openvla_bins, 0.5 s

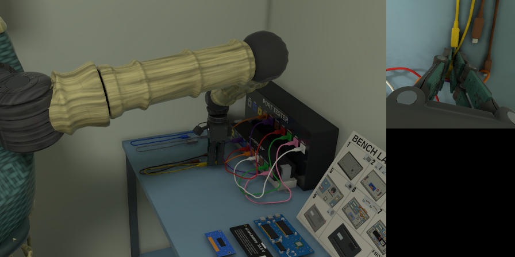R 77 106 1661, -2 89 45, -15 -44 88, 10. Base. Camera 862, 2 -89 -45

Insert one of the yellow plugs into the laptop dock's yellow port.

101 118 117 128 128 128 12 128 128 128
